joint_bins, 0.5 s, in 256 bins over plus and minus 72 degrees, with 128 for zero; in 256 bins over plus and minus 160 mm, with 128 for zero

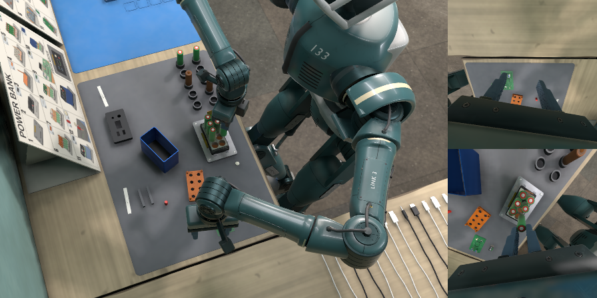R joints 109 9 -108 114 -77 69 -35, 312 23 121, 0 -1 -100, -71 -71 1, 17. L joints 98 59 -98 103 -87 88 -60, 457 296 137, 0 1 -100, 98 -22 0, 62. Torso joints 413. Base. Camera 662 723 1432, -21 -42 -88, -93 35 6

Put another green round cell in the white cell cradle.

126 127 126 128 125 126 129 21 128 128 128 128 128 128 128 143 128 128 128 128
